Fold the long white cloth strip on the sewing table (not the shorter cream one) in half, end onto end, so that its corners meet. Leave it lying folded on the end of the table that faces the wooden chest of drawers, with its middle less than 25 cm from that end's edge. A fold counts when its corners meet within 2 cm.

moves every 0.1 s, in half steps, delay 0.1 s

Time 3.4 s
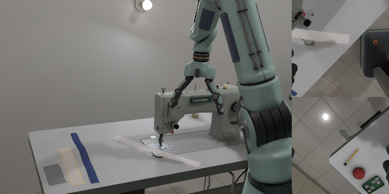C518 R675601584500600500407500538152t500408677i515590678m485590678e697511500 L554609569500600500593500462152t500592677i515409678m485409678e553493494

hold
L499506498t500496500i500504500m500504500
L498516496500502500500t500493500i500508500m500508500
L497526495500504500500t500490500i500510500m500510500
L497530495500506500500t500489500i500510500m500510500
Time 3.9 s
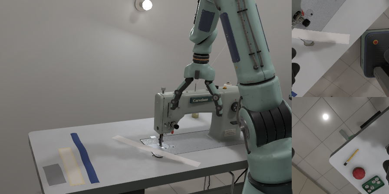C518 R675601584500600500407500538152t500408677i515590678m485590678e697511500 L554612569500600500592500461146t500585677i515417678m485417678e553493495

L496530493500506500500t500490500i500510500m500510500
L494528494500506500500t500492500i500511500m500511500
L497528495t500494500i500511500m500511500
L497528495500504500500t500495500i500511500m500511500
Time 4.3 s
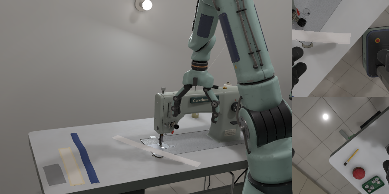C518 R675601584500600500407500538152t500408677i515590678m485590678e697511500 L553618567500600500590500457122t500574677i515430678m485430678e553494498

L497528495500506500500t500494500i500511500m500511500
L496528493t500493500i500511500m500511500
L496528493500504500500t500492500i500511500m500511500
L496530493500506500500t500492500i500511500m500511500
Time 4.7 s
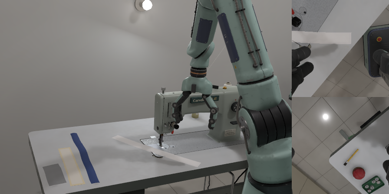C518 R675601584500600500407500538152t500408677i515590678m485590678e697511500 L552625566500600499589500454101t500566677i515443678m485443678e552495501

L495530496t500491500i500512500m500512500
L497528495502504499500t500491500i500512500m500512500
L497528495500504500500t500491500i500512500m500512500
L497528495501504502500t500491500i500512500m500512500
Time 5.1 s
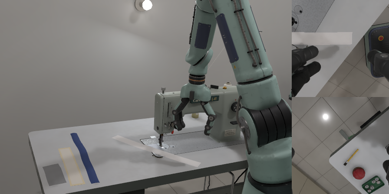C518 R675601584500600500407500538152t500408677i515590678m485590678e697511500 L551631565500600500587499451077t500556677i515456678m485456678e552496505

L499528498t500491500i500512500m500512500
L499528498500502500500t500490500i500512500m500512500
L499530498t500490500i500512500m500512500
L499530498500502500500t500489500i500512500m500512500
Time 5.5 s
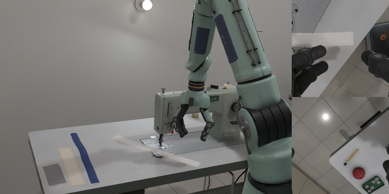C518 R675601584500600500407500538152t500408677i515590678m485590678e697511500 L551637565500600500586500450052t500545677i515470678m485470678e551498510

L499530498t500489500i500506500m500506500
L500528500t500488500i500505500m500505500
L500528500t500488500
L500526500t500488500
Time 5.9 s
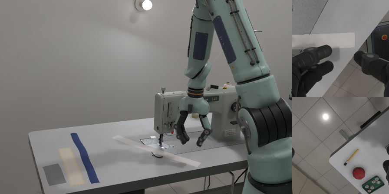C518 R675601584500600500407500538152t500408677i515590678m485590678e697511500 L551643565500600500586500449031t500531677i515478678m485478678e551500515

L499518498t500494498i500505498m500505498
L500508500t500498500i500500499m500500499
Lt500498500i500501500m500501500
Li500498501m500498501
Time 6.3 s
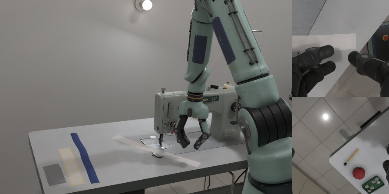C518 R675601584500600500407500538152t500408677i515590678m485590678e697511500 L551646565500600500586500449023t500524677i515479678m485479678e550501517

Lt500498500
L500504500
L501518502
L501534506
L503548510502502499500
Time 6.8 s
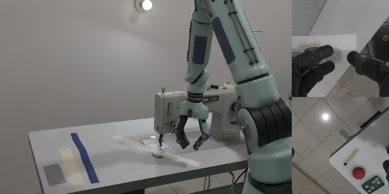C518 R675601584500600500407500538152t500408677i515590678m485590678e697511500 L551648565500600500586500449022t500523677i515479678m485479678e550503520

L501550511
L501536506
L501518502
L500506500
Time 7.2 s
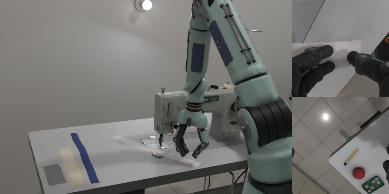C518 R675601584500600500407500538152t500408677i515590678m485590678e697511500 L551657567500600500586500448022t500523677i515479678m485479678e550508528

L500504500
hold
hold
L500502500
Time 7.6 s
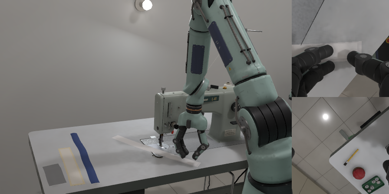C518 R675601584500600500407500538152t500408677i515590678m485590678e697511500 L551658567500600501586500448022t500523677i515479678m485479678e550508528

hold
L500502500
hold
hold
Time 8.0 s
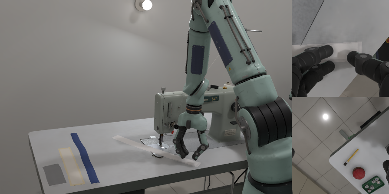C518 R675601584500600500407500538152t500408677i515590678m485590678e697511500 L551658567500600501586500448022t500523677i515479678m485479678e550508529

hold
L502502499
L502504499
L500504500
L500504500
L500504500
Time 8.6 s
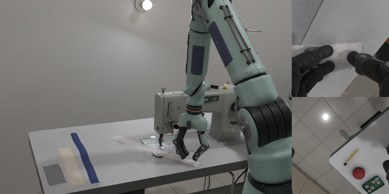C518 R675601584500600500407500538152t500408677i515590678m485590678e697511500 L551659567500600501586500448022t500523677i515479678m485479678e550509529

L500504500
hold
hold
hold
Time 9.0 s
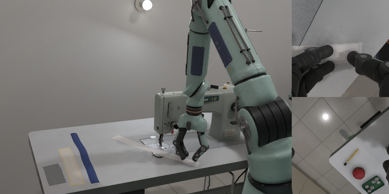C518 R675601584500600500407500538152t500408677i515590678m485590678e697511500 L551660567500600501586500448022t500523677i515479678m485479678e550509530

L500502500
hold
L500502500
L500502500
L500504500
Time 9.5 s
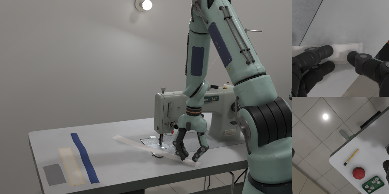C518 R675601584500600500407500538152t500408677i515590678m485590678e697511500 L551660567500600501586500448022t500523677i515479678m485479678e550509530

hold
L500502500
hold
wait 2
L502504499
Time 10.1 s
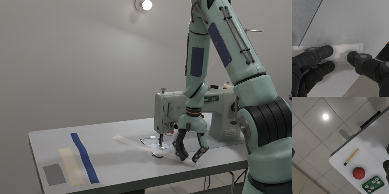C518 R675601584500600500407500538152t500408677i515590678m485590678e697511500 L551661567500600501586500448022t500523677i515479678m485479678e550510531

L502508499
L500510500
L500508500
hold
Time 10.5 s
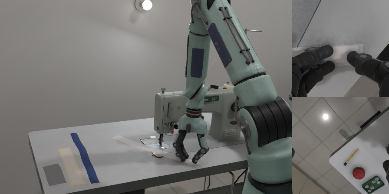C518 R675601584500600500407500538152t500408677i515590678m485590678e697511500 L552662567500600501586500448021t500523676i515479678m485479678e550511532

hold
Lt500499500i500502500m500502500
Lt500495500i500505500m500505500
hold
Li500504500m500504500
Lt500497499i500503499m500503499
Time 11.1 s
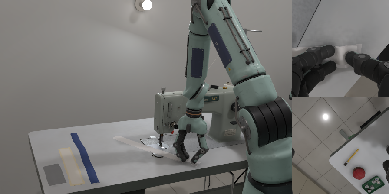C518 R675601584500600500407500538152t500408677i515590678m485590678e697511500 L552662567500600501586500448013t500518676i515483678m485483678e550511532

Lt500493497i500506498m500506498
Lt500490496i500508497m500508497
hold
L499498498i500505499
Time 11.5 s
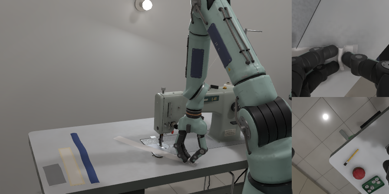C518 R675601584500600500407500538152t500408677i515590678m485590678e697511500 L551663567500600501586500448000t500510673i515489676m485490676e550511533

L499484498t500497499m500503499
L497466499i500503500m500503500
L488442495500504500500t500497500
L473426492500508500500i500503499
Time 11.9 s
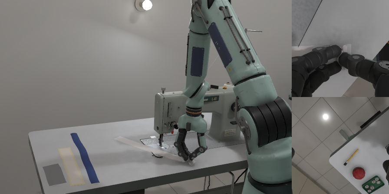C518 R675601584500600500407500538152t500408677i515590678m485590678e697511500 L551658567500600501585500448000t500508673i515492676m485492675e550507526

L450420484498514501500t500496499i500503499m500504499
L431422478498518501500t500495499i500504499
L422424474500520500500
L421424472500522500500i500505498m500505498
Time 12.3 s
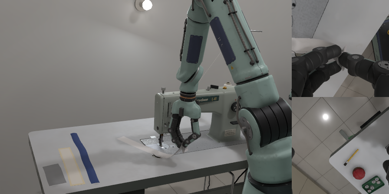C518 R675601584500600500407500538152t500408677i515590678m485590678e697511500 L539641563500600501579501439000t500508674i515492676m485492676e548499509

L422422474498522501500t500495498m500506498
L423422476497522499500i500506498
L423422476498522501500
L424420473498522501500
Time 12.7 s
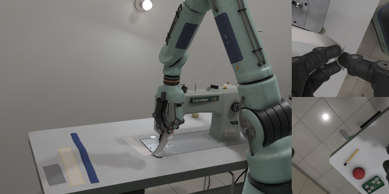C518 R675601584500600500407500538152t500408677i515590678m485590678e697511500 L523625557500600501569500428000t500508674i515492677m485492677e550495496

L425418475498522501500t500494498m500506498
L425418475498522501500
L426420477498520501500
L426420477498520501500i500507497m500507497
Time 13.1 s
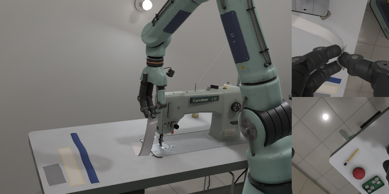C518 R675601584500600500407500538152t500408677i515590678m485590678e697511500 L507608552500600500557500418000t500508674i515492677m485492677e552493488

L425420475498520501500
L425418475500522500500t500493497
L425420475500522500500
L425420475498520501500
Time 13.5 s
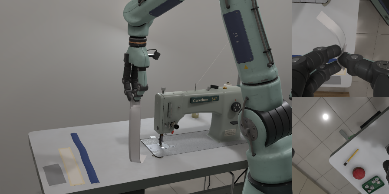C518 R675601584500600500407500538152t500408677i515590678m485590678e697511500 L492590546500600501544501410000t500508674i515492677m485492677e551492487

L422424474498512501500
L420426475498506501500
L426432477
L434442479
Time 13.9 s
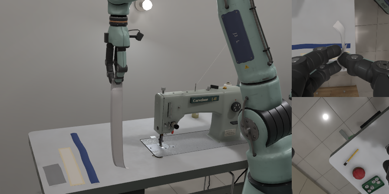C518 R675601584500600500407500538152t500408677i515590678m485590678e697511500 L475574541500600500536500407000t500507674i515492677m485492677e548494492

L450458484
L465472490
L484486495
hold
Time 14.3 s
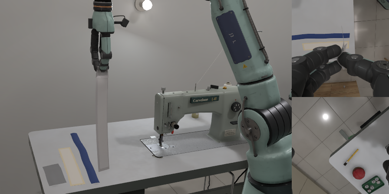C518 R675601584500600500407500538152t500408677i515590678m485590678e697511500 L466565538500600500536500407000t500507674i515492677m485492677e545497496

hold
hold
hold
L500500500500502500500
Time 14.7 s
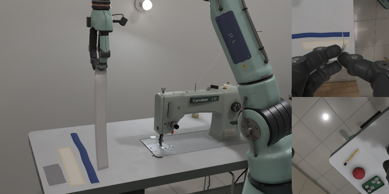C518 R675601584500600500407500538152t500408677i515590678m485590678e697511500 L466565538500600500536500407000t500507674i515492677m485492677e545497496

hold
hold
hold
hold
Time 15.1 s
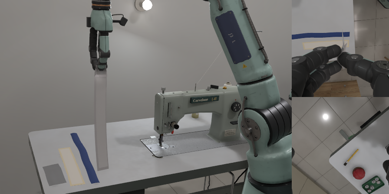C518 R675601584500600500407500538152t500408677i515590678m485590678e697511500 L466565538500600500536500407000t500507674i515492677m485492677e545497496

hold
hold
hold
hold
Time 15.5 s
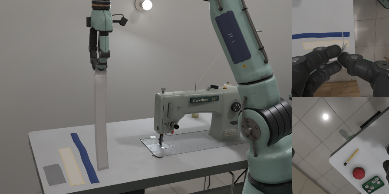C518 R675601584500600500407500538152t500408677i515590678m485590678e697511500 L466565538500600500536500407000t500507674i515492677m485492677e545497496

hold
L500514504500502500500
L501532511500504500500
L499550528502504499500
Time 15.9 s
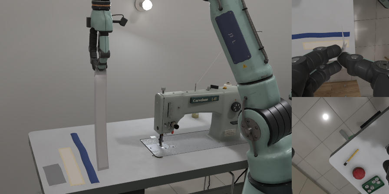C518 R675601584500600500407500538152t500408677i515590678m485590678e697511500 L466567538500600500535500406000t500507674i515492677m485492677e544497497

L492558543502504499500
L485564556
L479566562
L480568563
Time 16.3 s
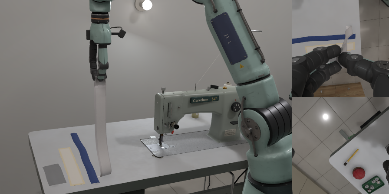C518 R675601584500600500407500538152t500408677i515590678m485590678e697511500 L464580548500600500533500406000t500507674i515492677m485492677e540502506

L482568562
L482568562
L482568562
L482568562
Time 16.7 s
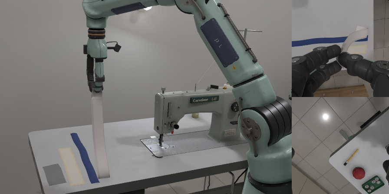C518 R675601584500600500407500538152t500408677i515590678m485590678e698511500 L459594561501600500533500406000t500507674i515492677m485492677e534511518

L481568561
L481568561
L481568561
L481568561
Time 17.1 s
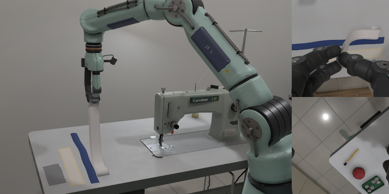C518 R675601584500600500407500538152t500408677i515590678m485590678e698511500 L455609574501600500533500406000t500507674i515492677m485492677e528523529

L484566554
L495562523
L508554486501500502500
L521546450
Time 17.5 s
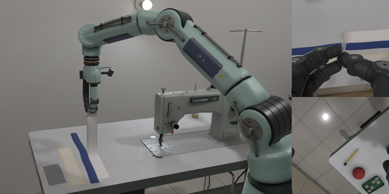C518 R675601584500600500407500538152t500408677i515590678m485590678e697511500 L453623582501600500533499406000t500507674i515492677m485492677e525531534

L528542430
L529544423
L530548425
L527554428
